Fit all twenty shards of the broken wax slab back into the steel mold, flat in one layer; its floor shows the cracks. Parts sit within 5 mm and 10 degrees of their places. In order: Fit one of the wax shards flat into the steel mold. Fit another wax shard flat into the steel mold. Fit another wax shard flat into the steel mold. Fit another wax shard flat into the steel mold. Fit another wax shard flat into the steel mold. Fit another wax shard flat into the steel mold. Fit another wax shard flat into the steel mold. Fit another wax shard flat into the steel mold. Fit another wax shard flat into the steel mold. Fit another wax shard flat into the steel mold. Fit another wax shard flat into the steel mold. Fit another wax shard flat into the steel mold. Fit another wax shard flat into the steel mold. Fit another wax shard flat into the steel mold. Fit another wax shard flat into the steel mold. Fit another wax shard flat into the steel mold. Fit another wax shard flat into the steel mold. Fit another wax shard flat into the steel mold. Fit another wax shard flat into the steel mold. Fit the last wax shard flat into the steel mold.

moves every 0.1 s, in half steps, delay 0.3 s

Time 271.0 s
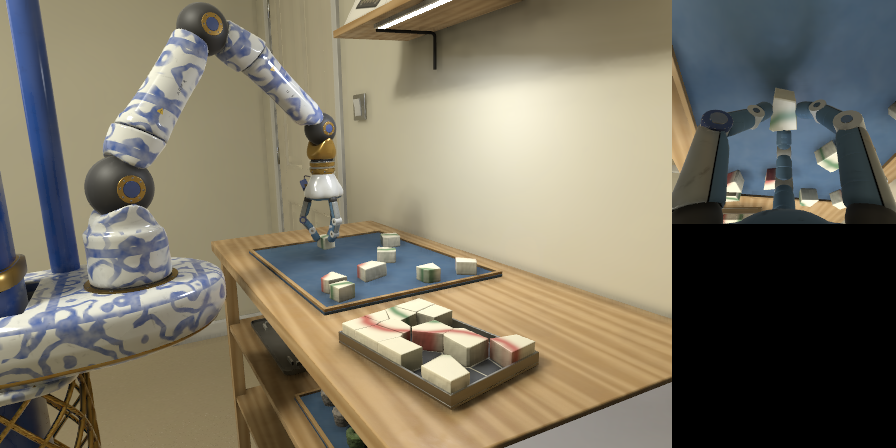C511 R491565526500600500600500506028t500478646i519511646m481511646e439452487

R535476382500452500500
R537480374498450500500
R539486374498450500500
R539494374498448500500
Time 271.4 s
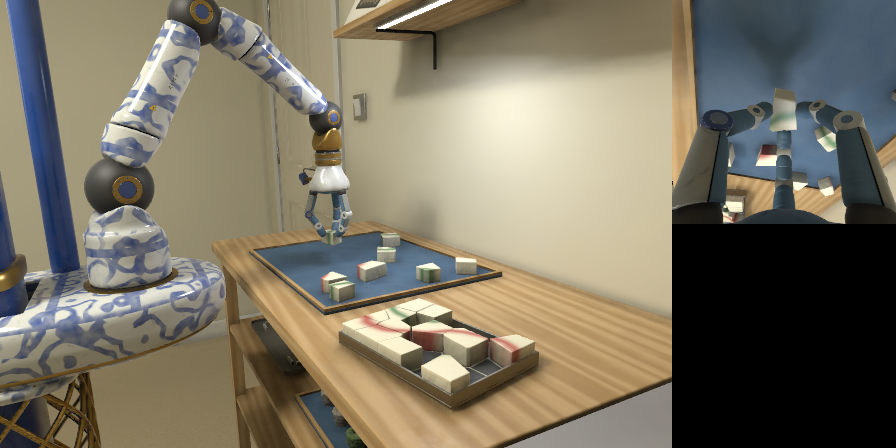C511 R496558511500600501596499528028t500478646i519511646m481511646e438449479

R540498372498448500500
R540500370498448500500
R539498374498448500500
R540500372498446500500
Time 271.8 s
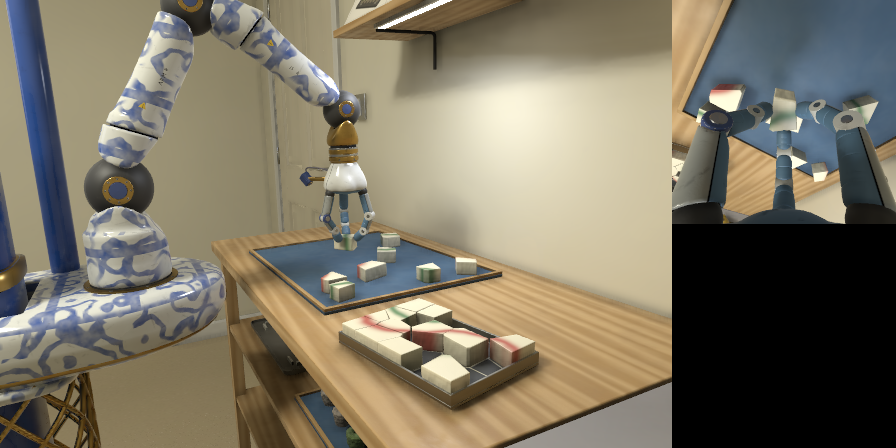C511 R504556484500600501579499561028t500478646i519511646m481511646e439447468

R540500372498446500500
R538500372498448500500
R538502370498448498500
R540508372500448498500
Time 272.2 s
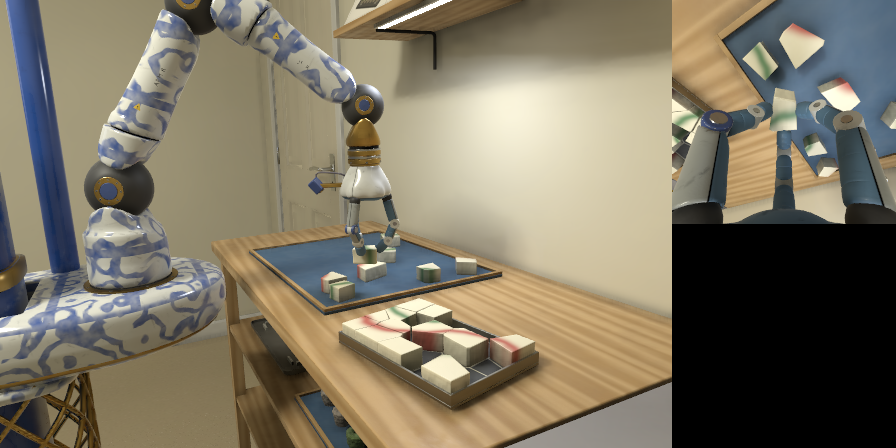C511 R513556458500600501551499586028t500478646i519511646m481511646e444448458

R539512376500448500500
R537512380498450500500
R530510400498458498500
R520506429498470498500
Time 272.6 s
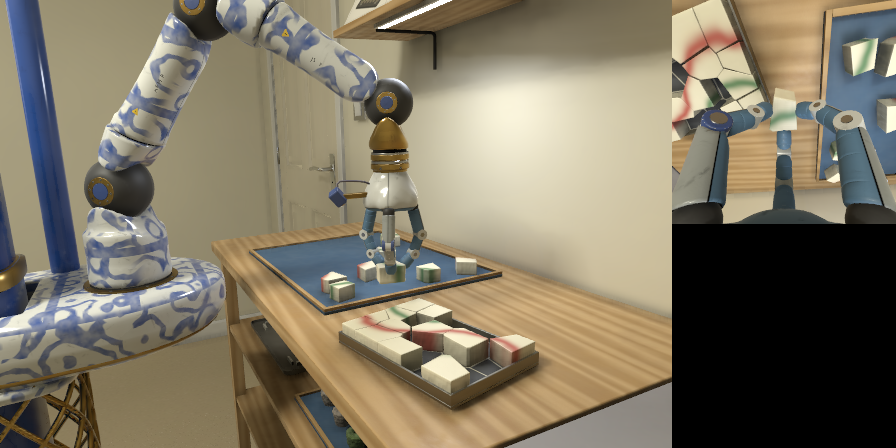C511 R520557435500600502521499598028t500478646i519511646m481511646e451453446

R512504459498482498500
R507502482
hold
hold
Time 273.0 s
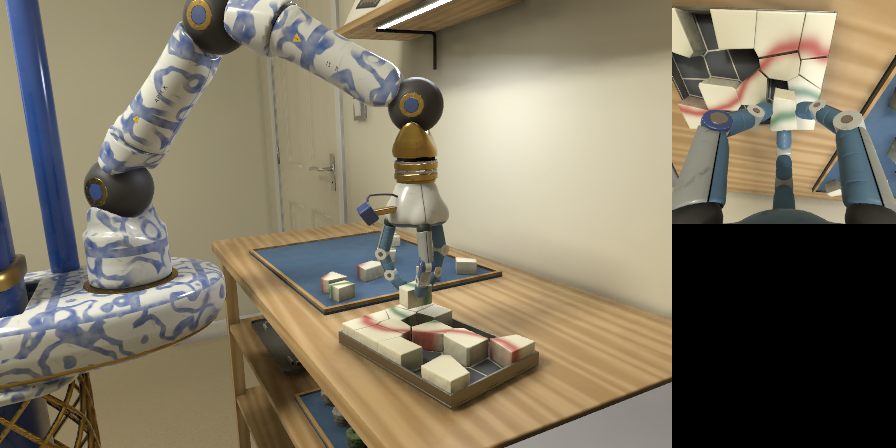C511 R527559414499600502491498600028t500478646i519511646m481511646e457460435

hold
hold
R498510500498498498500i493494497
R498520500496498498500
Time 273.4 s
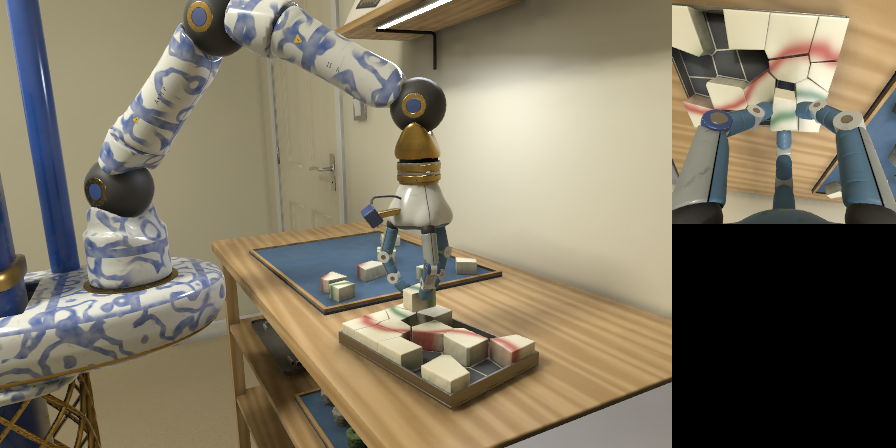C511 R528559411500600501488499599028t500478646i519511646m481511646e458461434

R498522502
R500516500
R500508500
R500502500
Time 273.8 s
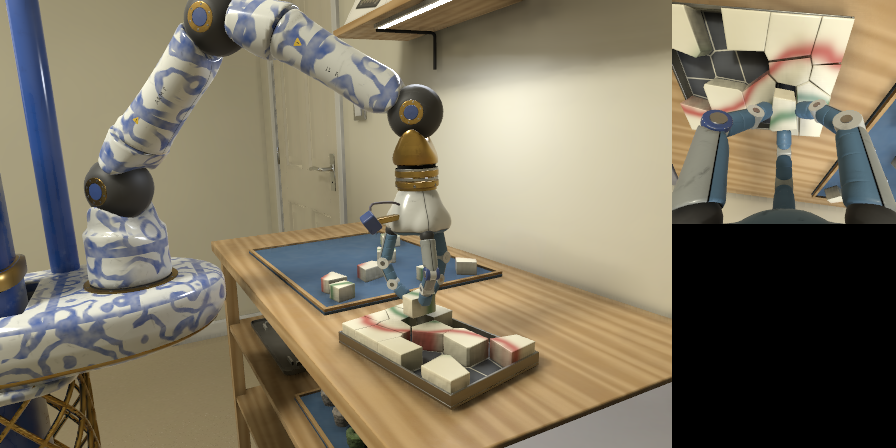C511 R527562411501600499487501599028t500478646i519511646m481511646e458461434

hold
hold
R500500500
R500502502500498502500
R500506502
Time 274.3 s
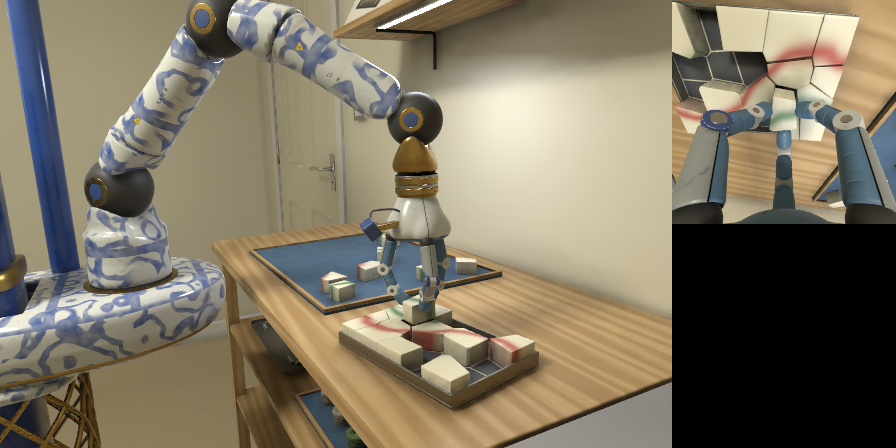C511 R527564411501600499487501599028t500478646i519511646m481511646e458462434

R500510500
R498514500
R496516502
R498516504
R500512502
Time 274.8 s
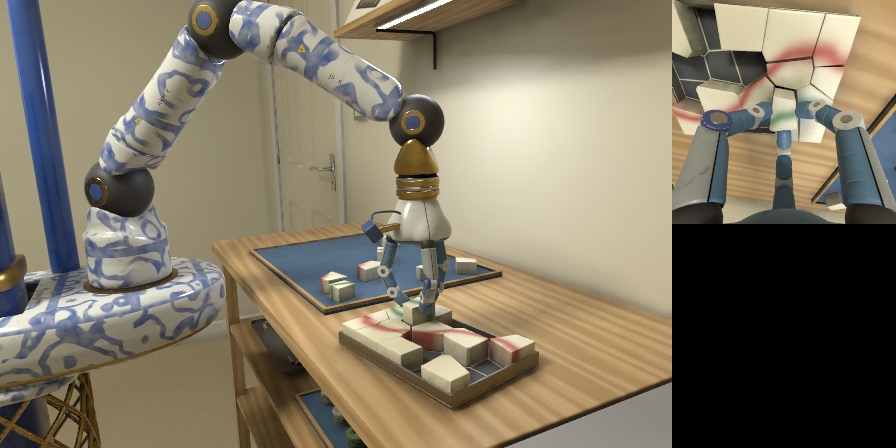C511 R527565412500600499486501599028t500478646i519511646m481511646e459462434

R500506500
hold
hold
R500500500
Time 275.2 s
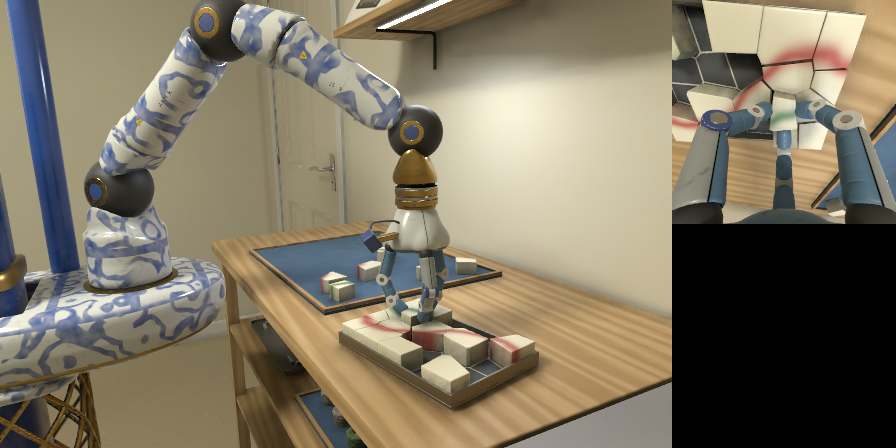C511 R527568412500600499486501599028t500478646i519511646m481511646e460463434

Rt500505498i495496498m505496498
Rt500502499i498499499m502499499
Rt500499500i501500500m499500500
Rt500499500i501501500m499501500
Rt500498500i502501500m498501500
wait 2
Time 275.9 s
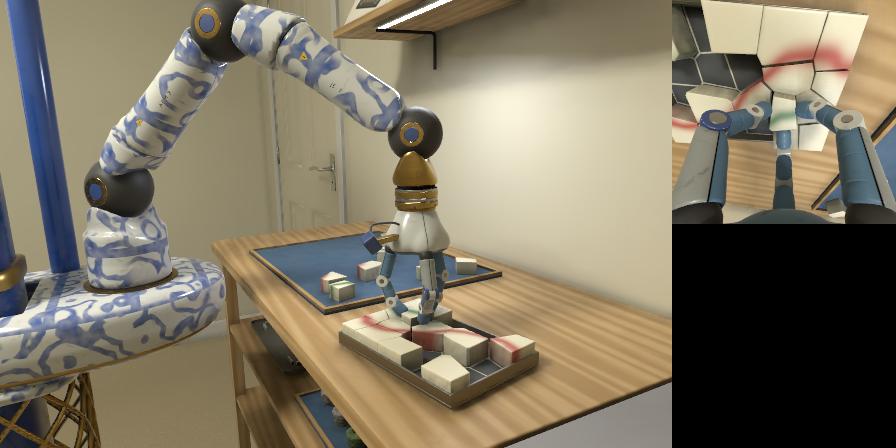C511 R527568412500600499486501599029t500477647i520511646m481511646e460463434

R500496500
R500490500
R500484500
R500480500m499501500
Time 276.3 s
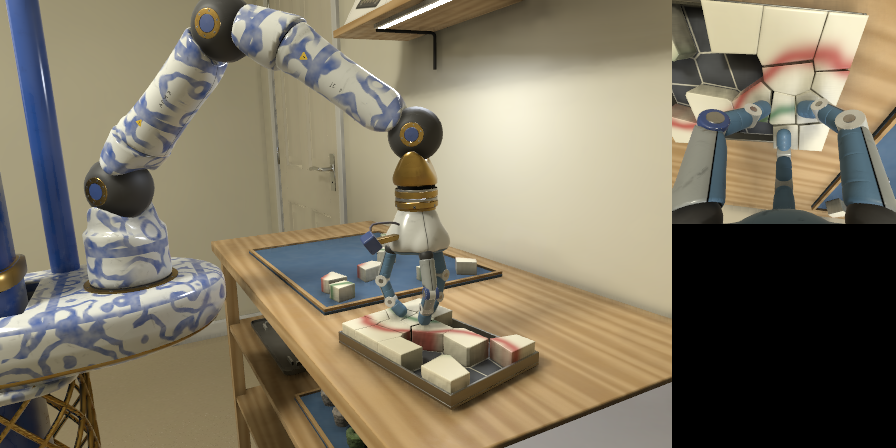C511 R527568412500600499486501599033t500475647i521512646m479512646e460463434

R500486500i501501500
Rt500499500
hold
hold
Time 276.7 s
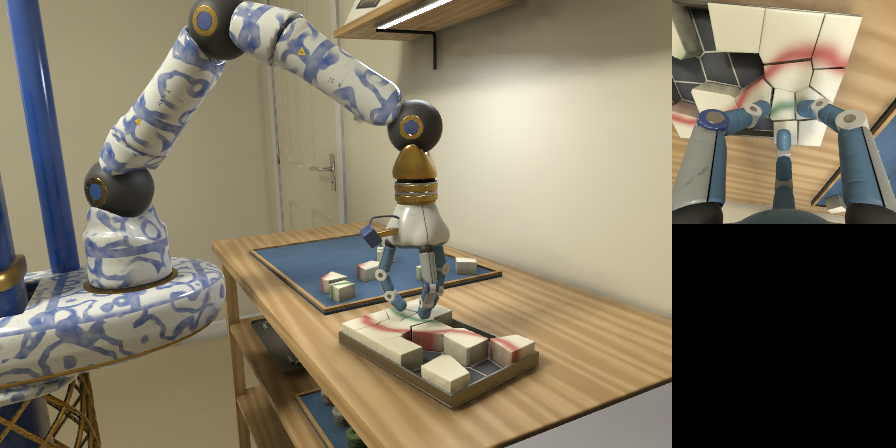C511 R527566412500600499486501599033t500475647i522512646m479512646e459462434

R501498524500504500500t500497500i502502500m497502500
R501496552500508500500t500492500i507504500m492504500
R503492588500512500500t500489500i509505500m490505500
R505490615500516500500t500492500m493504500
R506488633500518500500
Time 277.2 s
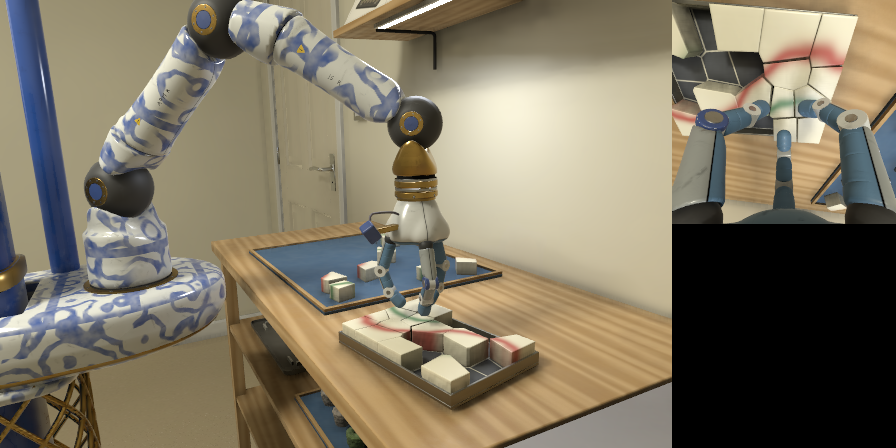C511 R527565413500600499487501599037t500473647i523513646m477513646e459462435

R506488637500520500500i502501500
R506492637502520500500
R506496637502520500500
R506498637502520500500
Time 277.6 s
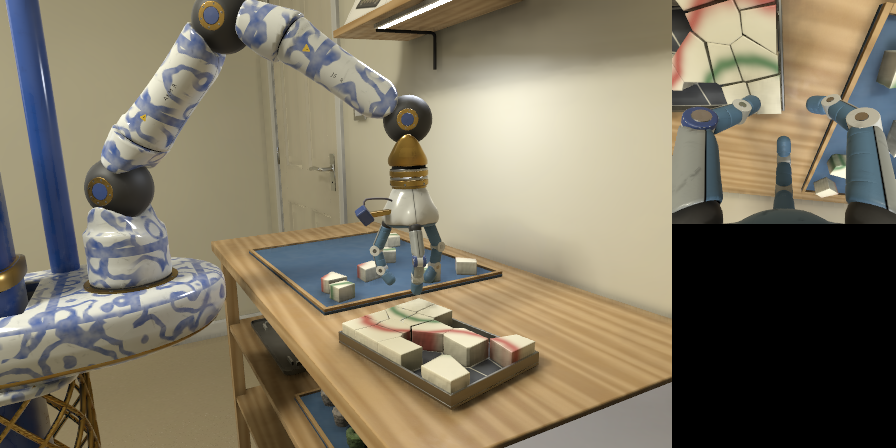C511 R528563435500600499498501600057t500463647i531518646m468518646e458458446

R504500638502520500500
R504500636502518500500
R506500637502518500500
R506500639502520498500e508524571
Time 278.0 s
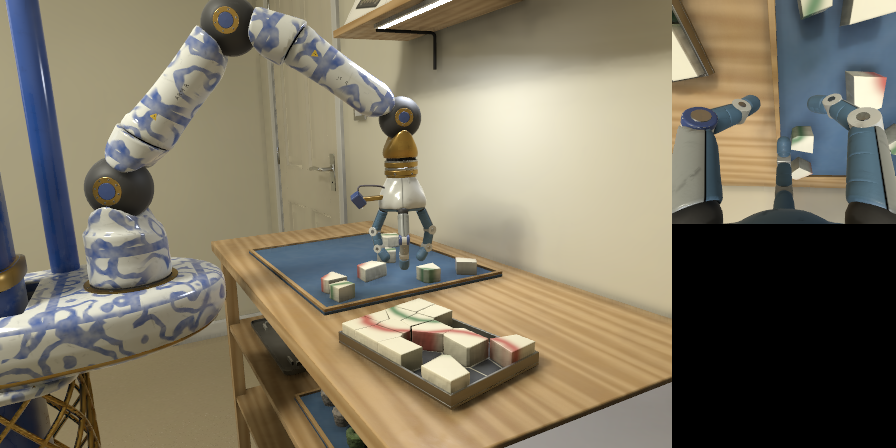C511 R529562464500600499513501599058t500463647i532518646m468518646e458458458

R504500636502520498500
R504500638502520500500
R506502637502518500500
R506508639502518498500
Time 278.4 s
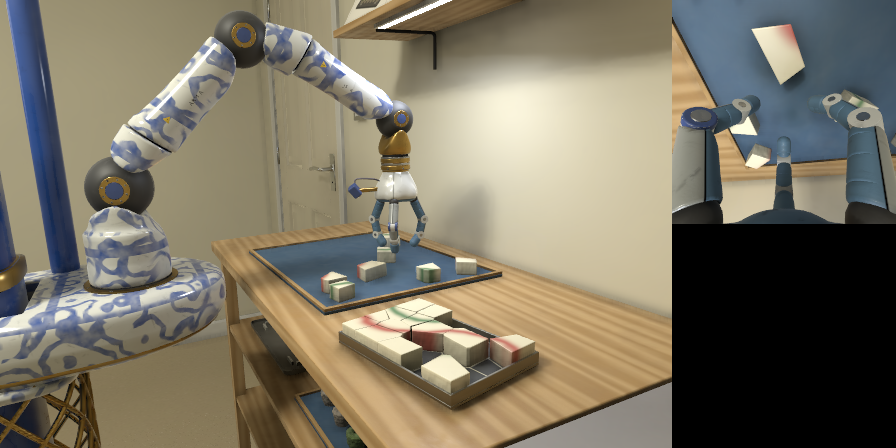C511 R529562493500600499527501596058t500463647i532518646m468518646e460462472

R504512636502520498500
R504514630502520498500
R505514622502516500500
R502510594502512498500
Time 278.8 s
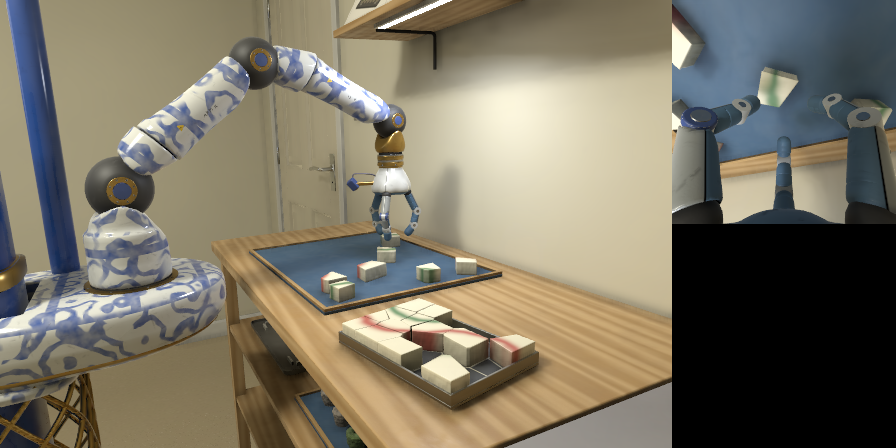C511 R530563521500600500540500592058t500463647i532518646m468518646e463471487

R502508562500508498500
R502502530
R502502508502502500500
hold
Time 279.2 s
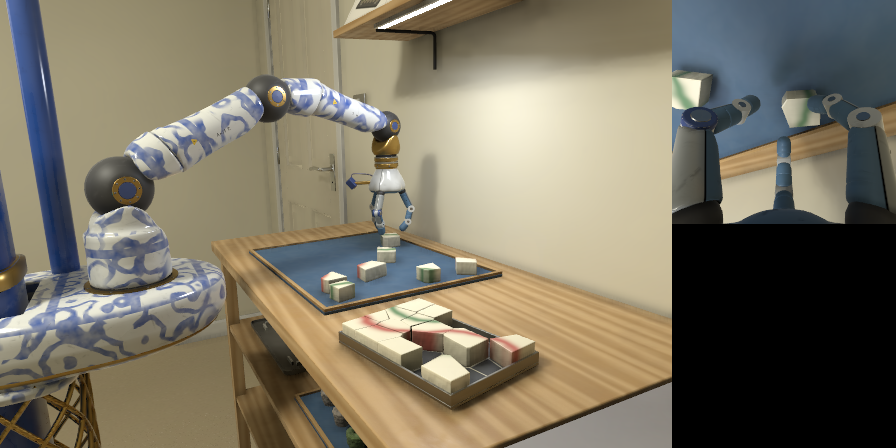C511 R531565546499600500551501586058t500463647i532518646m468518646e466486500

hold
hold
hold
R504506500
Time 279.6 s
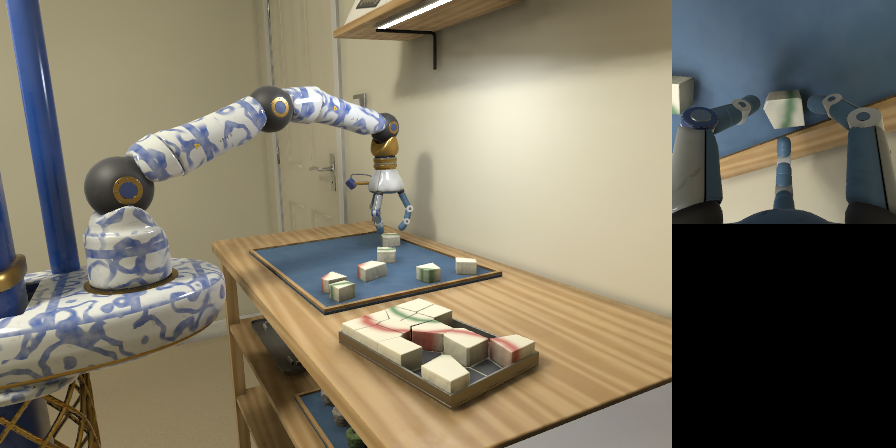C511 R531566550500600500553500585058t500463647i532518646m468518646e466490502

R506512500
R506522500
R502526500
R500520500
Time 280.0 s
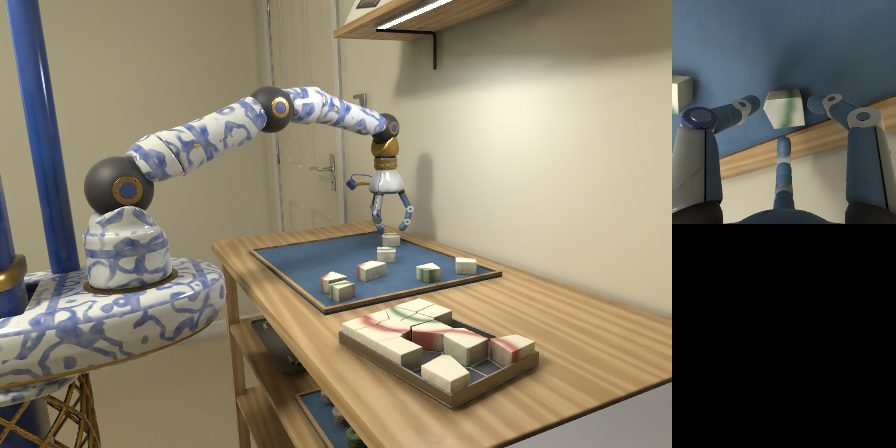C511 R531567550500600500553500585058t500463647i532518646m468518646e466490502

hold
hold
hold
Rt500505500i496498500m504498500
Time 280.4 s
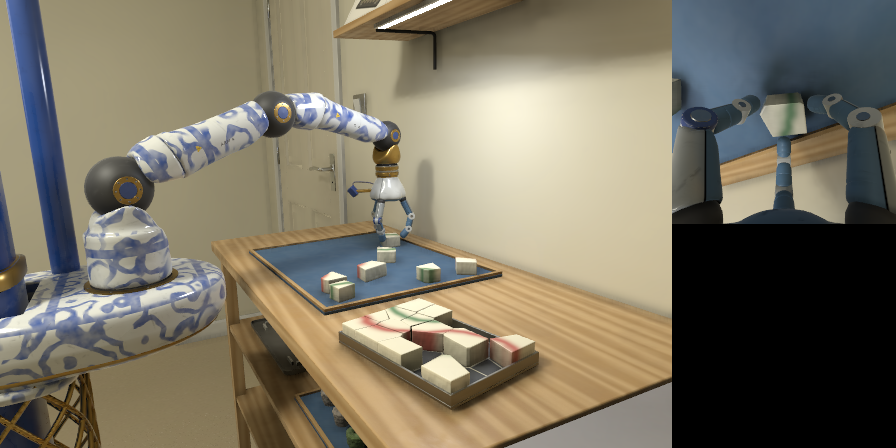C511 R532571550500600500553500585058t500463647i532518646m468518646e467493503

hold
Rt500505500i496498500m504498500
Rt500505500i496498500m504498500
Rt500501500i499499500m499500500
Rt500503499i496497499m504497499
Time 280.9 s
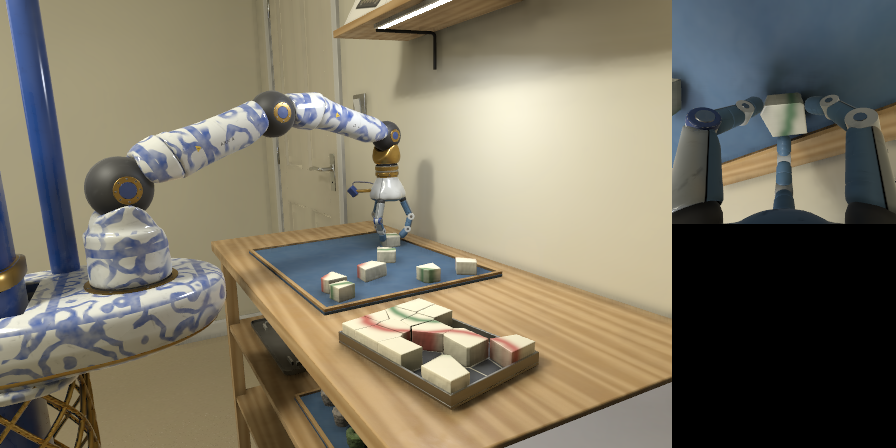C511 R532571550500600500553500585050t500467647i529517646m471517647e467492503

Rt500507497i492495497m509495497
Rm509494497
R500494500m508495497
R500482500
R500466500
R498452498
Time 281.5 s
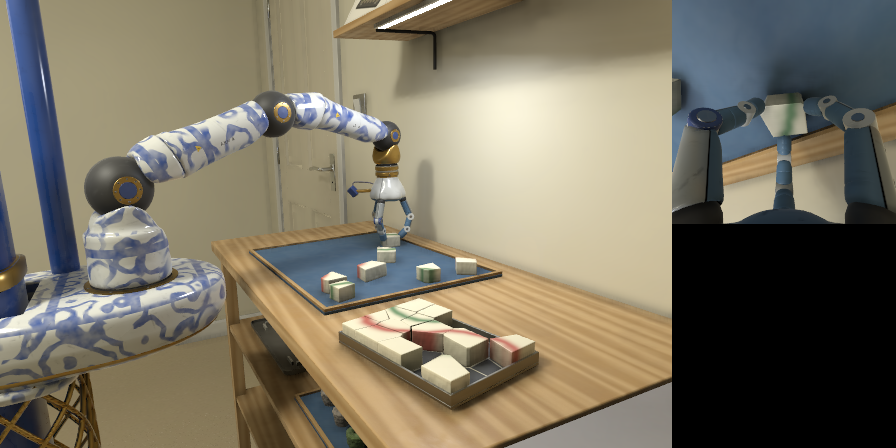C511 R532571550500600500553500585048t500468646i528516646m472516646e467492503

R499454488
R502468466500498500500
R504482436500494500500
R506482404500490500500
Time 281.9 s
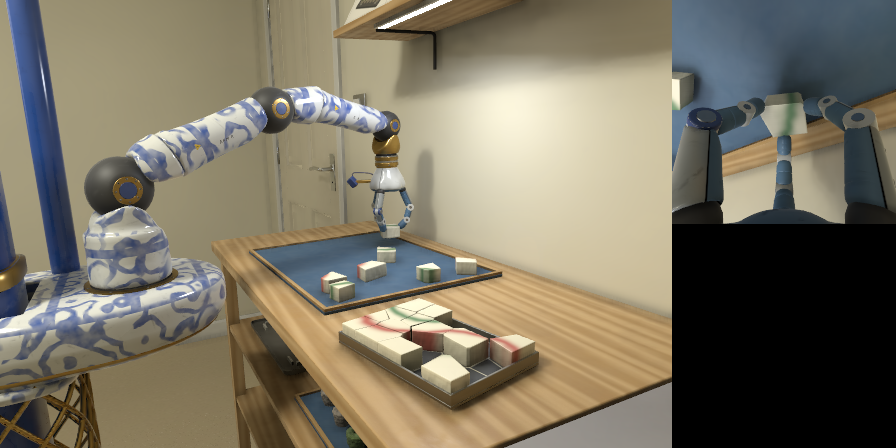C511 R532563550500600501553500585048t500468646i528516646m472516646e467490502

R505480382500488500500
R506478372500488502500
R506482372498488502500
R507488374498488502500
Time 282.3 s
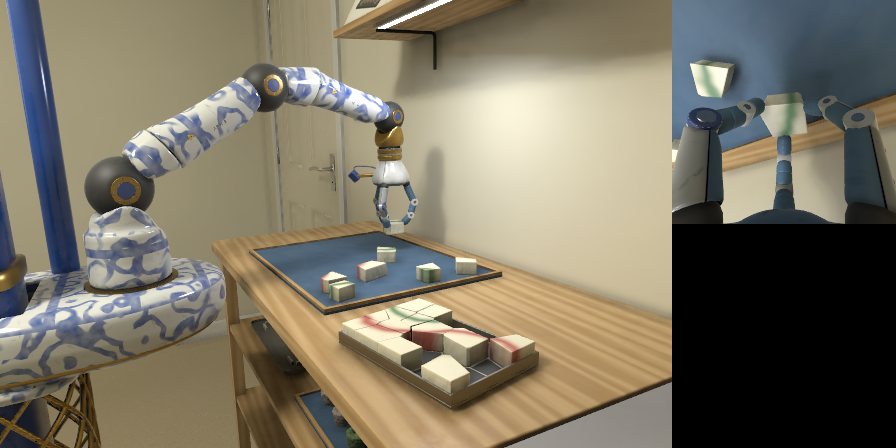C511 R533559535500600501548499587048t500468646i528516646m472516646e465480495

R508492372498488500500
R508496372500490500500
R506498372498490502500
R506500372498488502500
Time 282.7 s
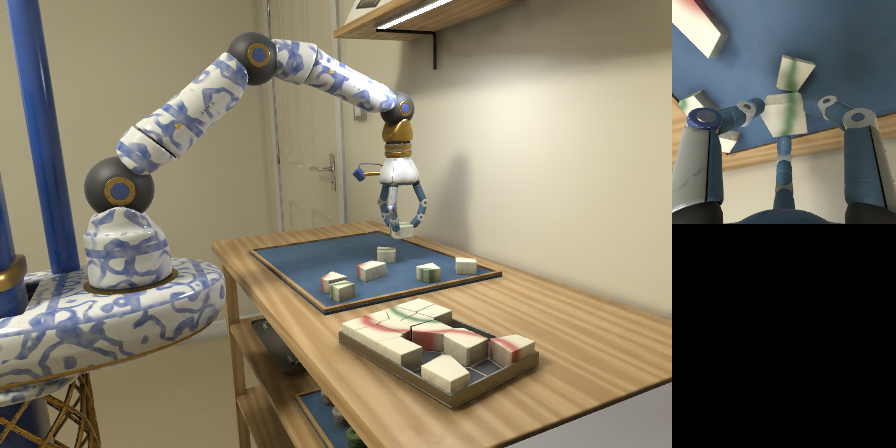C511 R534556508500600501540499592048t500468646i528516646m472516646e463468481

R506500372498488500500
R506500372500488500500
R505498374500488500500
R506500372498488502500
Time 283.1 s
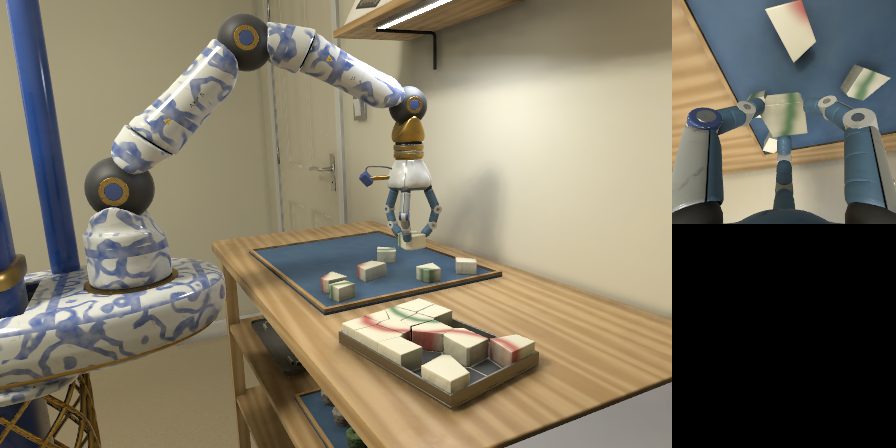C511 R536556482500600501532499595048t500468646i528516646m472516646e462462468

R506500372498488502500
R505502374500488500500
R506506372500488500500
R508508372498488500500
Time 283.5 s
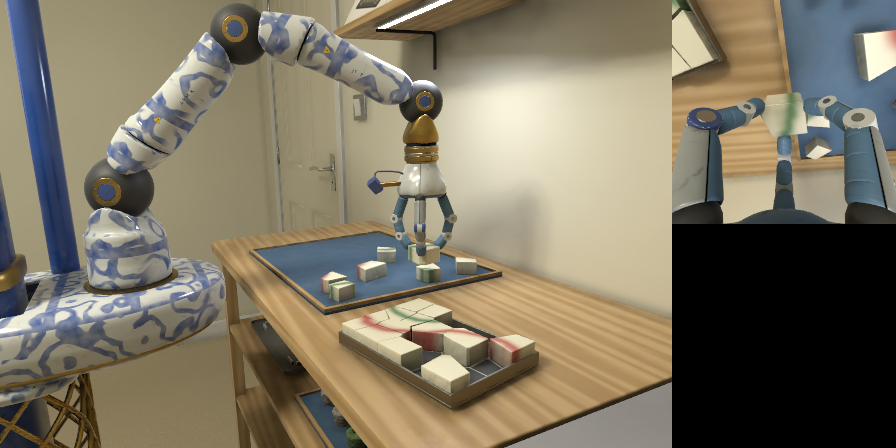C511 R537556455500600501524499597048t500468646i528516646m472516646e462461456

R507510378498490500500e515522453
R505508382498490500500e513524453
R504506400500490500500e511526455
R502506428
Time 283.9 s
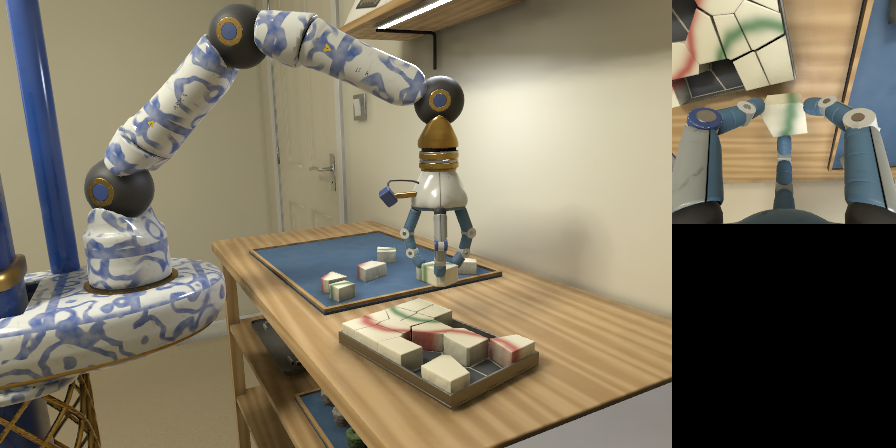C511 R539557429499600501515499599048t500468646i528516646m472516646e464465444

R502502458498496498500
R501500482
Rm507494498
hold
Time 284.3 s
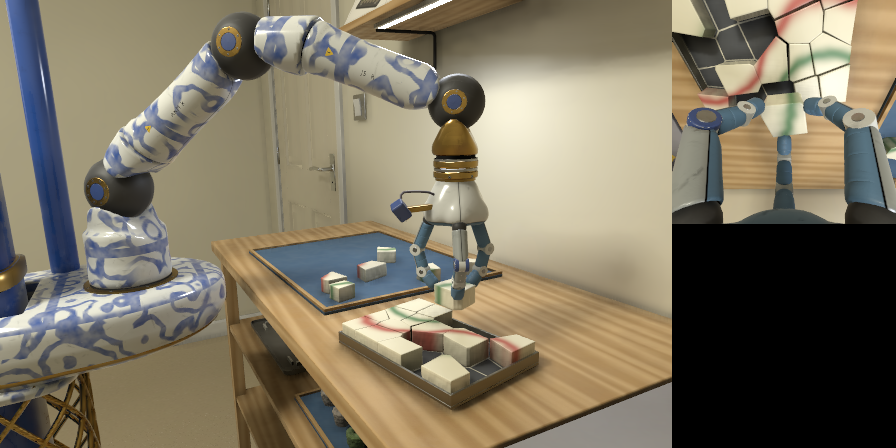C511 R540559411499600501510499599048t500468646i528516646m472516646e467470435

hold
hold
R500510500500502498500
R500520500502502496500
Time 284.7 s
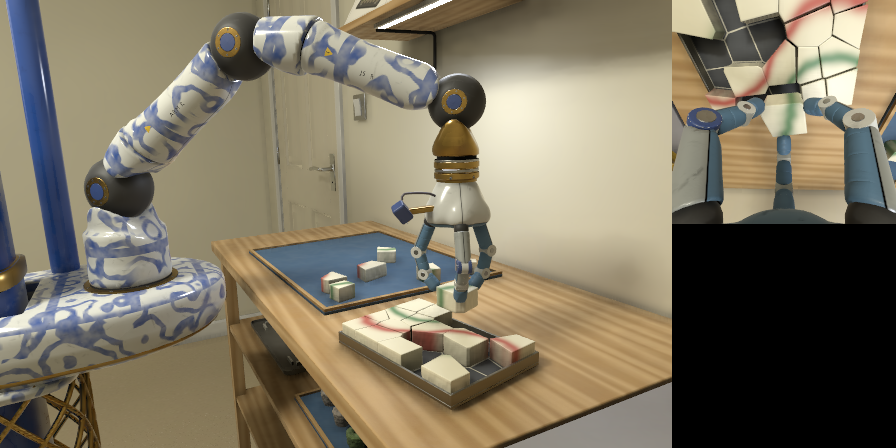C511 R540559409500600500509500600048t500468646i527516646m472516646e467470434

R500522500
R500516500
R500510500
hold
hold
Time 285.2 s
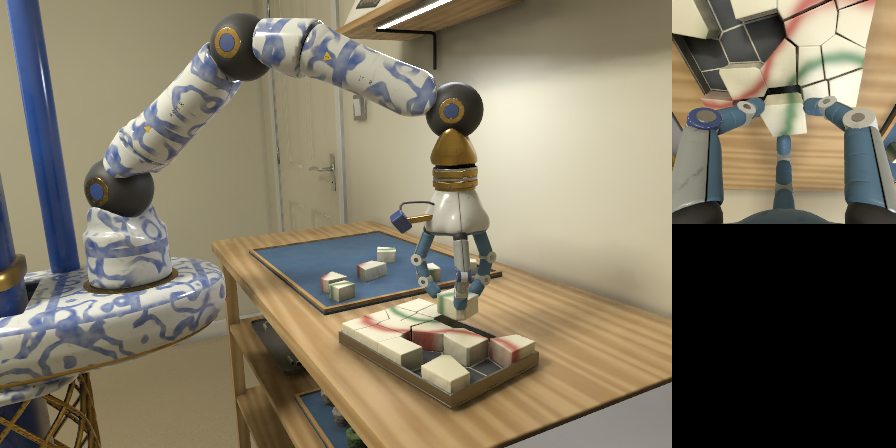C511 R540562409502600501510498599048t500468646i527516646m472516646e467471433

hold
R498500500500500498500
hold
R498504502
R498508502498500500500
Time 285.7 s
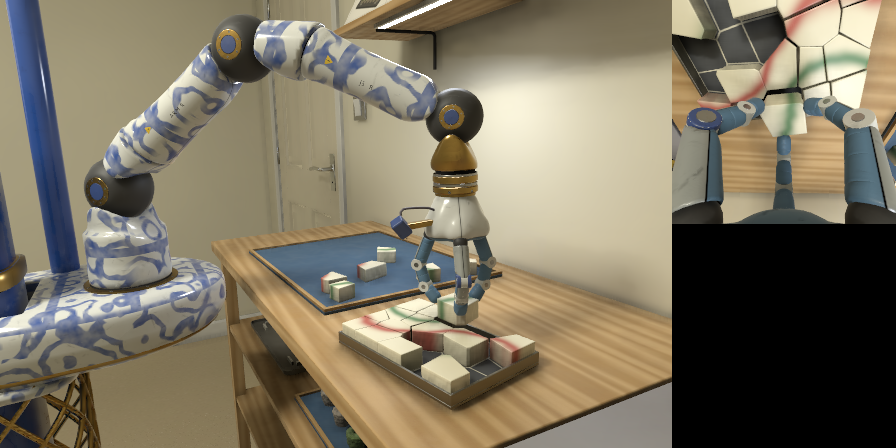C511 R540563409502600501510498600048t500468646i527516646m472516646e467471433

R498510500498500502500
R496510500500500506500
R498510500500500506500
R502508500500500506500
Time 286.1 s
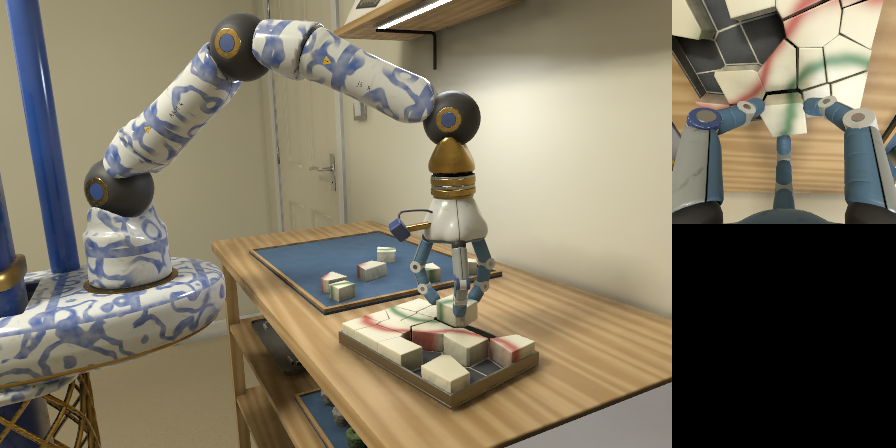C511 R540564409503600501510498600048t500468646i527516646m472516646e467471433

R502510500500500506500
R502514500t500506499i493494498
R502508500
hold
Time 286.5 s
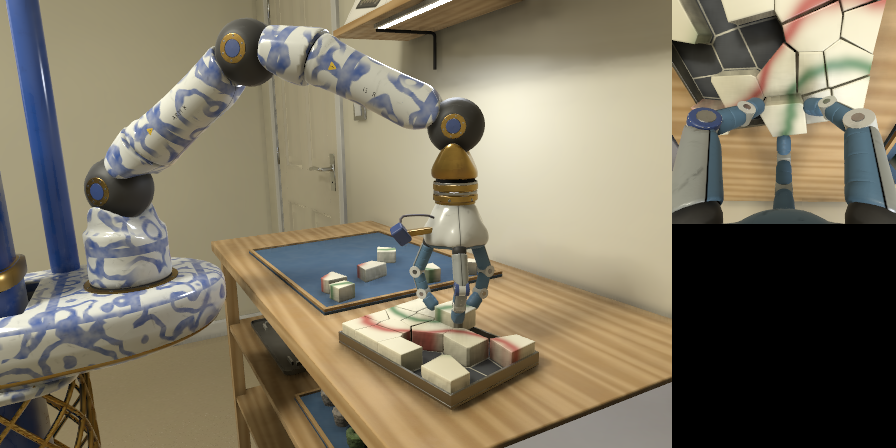C511 R539566409499600500510500600048t500468646i527516646m472516646e469473433

hold
hold
Rt500504499i497498499m504498499
Rt500501500i499500500m500500501
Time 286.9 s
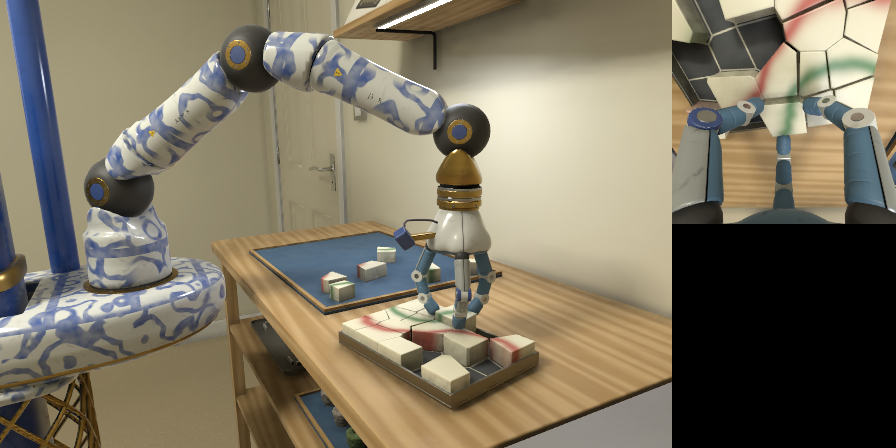C511 R540568409497600500510500600048t500467647i528515646m472515646e470475433

Rt500499500i501500500m499500500
Rt500498500i501501500m499500500
Rt500498500i502501500m498501499
Rt500496500i504502500m496502500
Ri503502500m497502500
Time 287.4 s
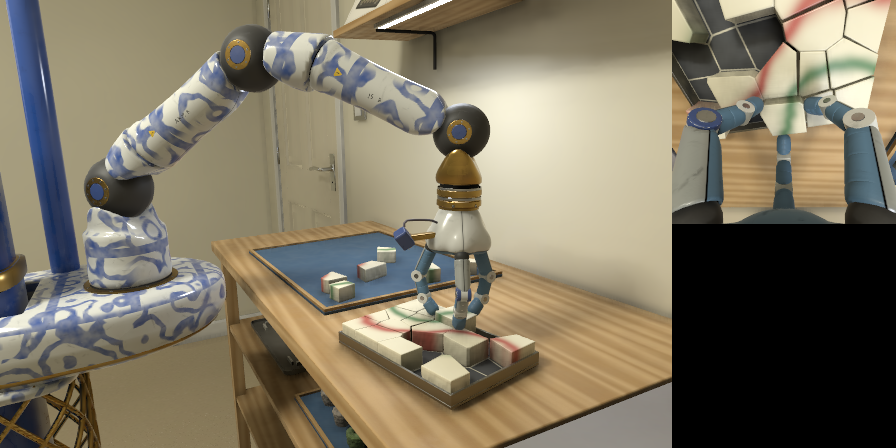C511 R539568409497600500510500600050t500466647i528516647m471516647e470475433

hold
Ri501501500m499501500
hold
hold
R500494500
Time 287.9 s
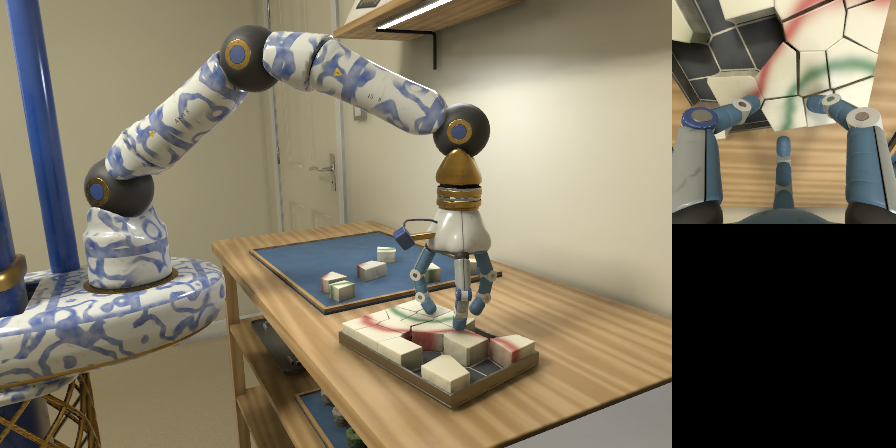C511 R539568409497600500510500600058t500462647i532518647m468518647e470475433

R500488500
R500480500
R498482500
hold
R500498500
hold
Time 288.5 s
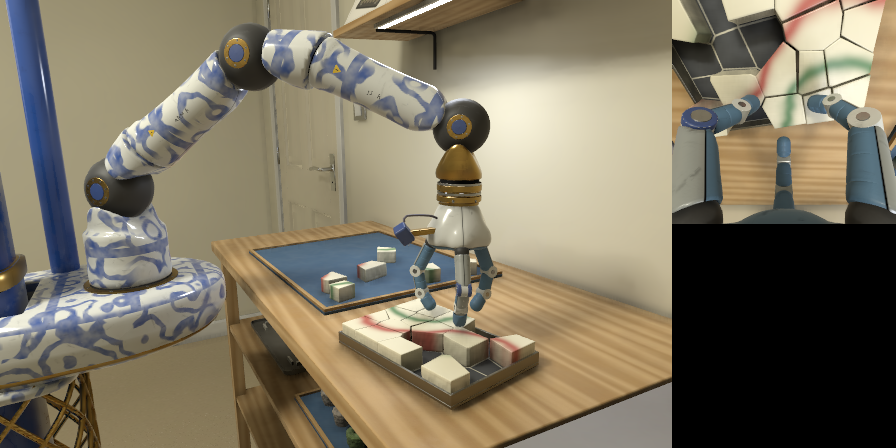C511 R540566409497600500510500600059t500462647i532518647m468518647e469474433

hold
R487496517t500506500i496498500m505498500
R472492538500498500500
R452486565t500506500i496498500m504498500
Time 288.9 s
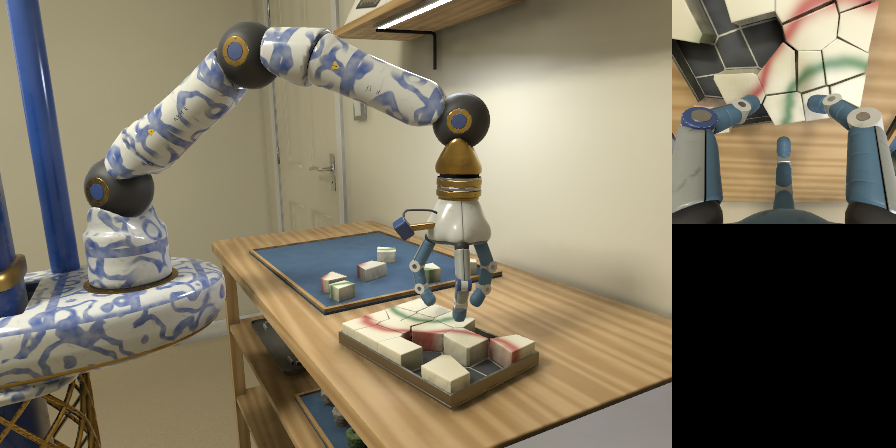C511 R539565409497600500510500600059t500462647i532518647m468518647e469473433

R437484582500498500500t500503499i497498499m503498499
R428488594t500507498i492496498m508495498
R426494598502498500500t500501500i499499500m501499500
R426498600502498500500t500498501
